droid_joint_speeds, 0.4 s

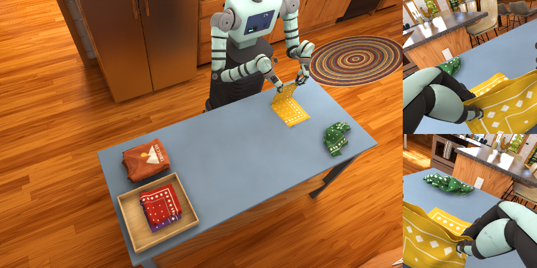R joints 32 22 -23 120 56 -103 86, 479 -64 980, 6 44 -90, 100 0 7, 0, tips 12 32 105, 16 43 106, 3 42 106. L joints 29 10 -15 120 53 -110 77, 478 61 979, 5 -44 -90, -100 0 -6, 0, tips 12 -33 105, 17 -44 106, 3 -43 106. Torso joints 281. Base. Camera 1244 -979 2098, -50 27 -82, 44 90 3

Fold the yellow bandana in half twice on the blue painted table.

[0.25, -0.03, 0.08, -0.38, 0.36, -0.18, 0.05, 1.00, 0.000, 0.000, 0.000, 0.000, 0.000, 0.000, 0.000, 0.000, 0.000, 0.32, 0.17, 0.00, -0.38, 0.39, -0.11, 0.24, 1.00, 0.000, 0.000, 0.000, 0.000, 0.000, 0.000, 0.000, 0.000, 0.000, -0.001, 0.000, 0.000, 0.000]
